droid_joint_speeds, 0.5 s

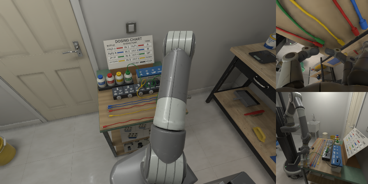R joints 37 50 -10 108 -26 27 34, 365 -415 792, -18 -19 -96, 40 -91 11, 15, tips 0 -20 158, 30 124 157, 0 18 160, -30 125 157. Torso joints 801. Base. Head -28 50. Camera 9 121 1666, 57 -30 -77, -46 -89 0

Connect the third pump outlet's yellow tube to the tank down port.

[0.09, -0.15, 0.14, -0.13, -0.01, 0.24, -0.30, 0.90, 0.000, 0.000, 0.000, 0.000, 0.000, 0.000, 0.000, 0.000, 0.000, 0.000, 0.000, 0.000, 0.000, 0.000, 0.000, 0.000, 0.00, 0.00]
